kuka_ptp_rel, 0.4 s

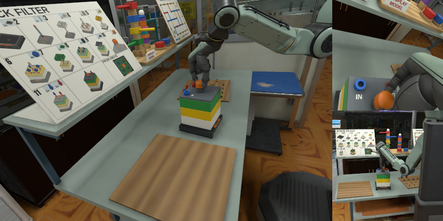R joints -39 23 95 -31 -104 61, 580 285 214, -7 6 -100, 84 -54 -9, 18, tips 20 30 149, 20 81 150, 8 54 76, -13 52 67. Torso joints 834. Base. Camera 316 914 494, 50 -70 -50, -85 -52 -12

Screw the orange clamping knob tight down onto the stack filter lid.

PTP_REL {A1 -0.42, A2 0.83, A3 -1.46, A4 -1.23, A5 -1.58, A6 3.90}
GRIP(19.5)
SET_thumb({thumb_x -1.0, thumb_y -13.5, thumb_z 2.5})
SET_index({index_x -1.8, index_y 14.6, index_z 3.2})
